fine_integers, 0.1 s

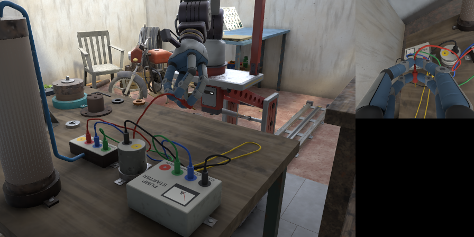R 892 319 186, 70 34 -62, 4 -89 -45, 0, tips 19 -7 147, 18 8 148, -18 12 146, -18 -11 146. Camera 1405 703 395, -73 -57 -38, -61 80 -1
89228,31939,18649,-24804,1952,-10352,0,1860,-708,14744,1842,827,14766,-1842,1154,14600,-1842,-1056,14592

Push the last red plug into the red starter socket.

91752,32396,18741,-24071,773,-12275,0,1856,1095,13803,1842,-1847,13341,-1842,-974,13567,-1842,1074,13531
